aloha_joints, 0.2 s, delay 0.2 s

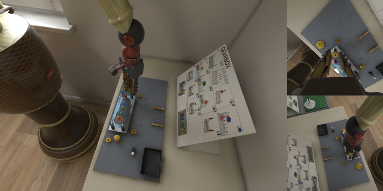R joints 3 30 39 83 0 29 -50, 604 -33 98, -1 0 -100, 73 -68 0, 28. Torso joints 351. Base. Camera 661 -419 606, 0 57 -82, 99 8 6
[0.058, 0.519, 0.674, 1.444, -0.003, 0.504, -0.879, 0.21, 0.351, 0.000, 0.000, 0.000]

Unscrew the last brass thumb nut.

[0.060, 0.521, 0.674, 1.442, 0.006, 0.507, 0.079, 0.21, 0.351, 0.000, 0.000, 0.000]
